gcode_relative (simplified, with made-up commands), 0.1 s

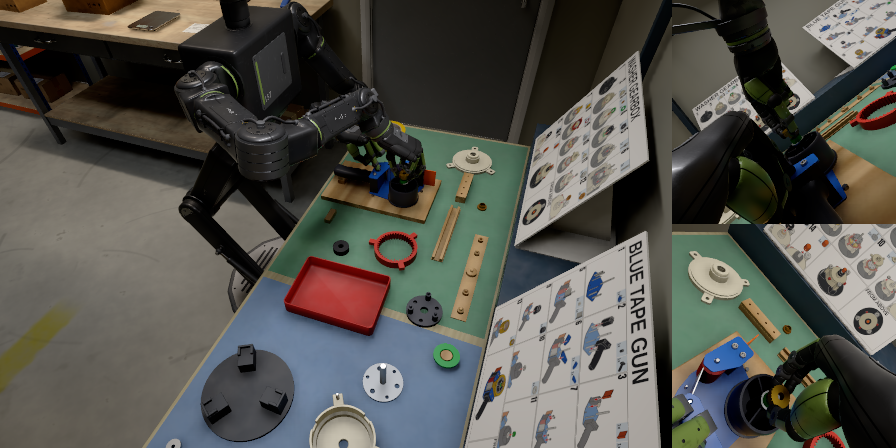R 478 -69 104, 0 0 -100, 96 28 0, 17, tips 15 29 124, 24 61 125, 6 62 125, -10 43 56, -22 42 51. L 393 -37 78, 63 -19 -75, -72 20 -66, 0, tips 21 -44 80, 17 -48 125, 6 -44 74, -10 -40 66, -22 -38 60. Base. Camera 712 -921 799, -33 63 -70, 92 40 -7

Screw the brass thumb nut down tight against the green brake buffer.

T1 G91 G1 X0.4 Y0.1 Z0.1 A0.0 B-0.2 C-11.8 S2.6
T2 G91 G1 X0.3 Y0.1 Z-0.1
